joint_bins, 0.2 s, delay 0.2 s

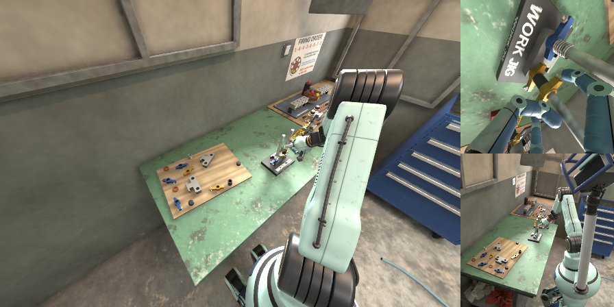R joints 65 37 103 68 41 -119, 318 -467 94, 55 -2 -84, 84 -1 55, 73, tips 0 26 102, 49 24 147, -48 24 147. Torso joints 241. Base. Head -37 47. Camera 38 162 709, 55 -42 -73, -61 -80 0

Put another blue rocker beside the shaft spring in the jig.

134 120 134 123 132 129 132 128 128 128 128 128 128 128 129 128 128 128 128 128 128 128
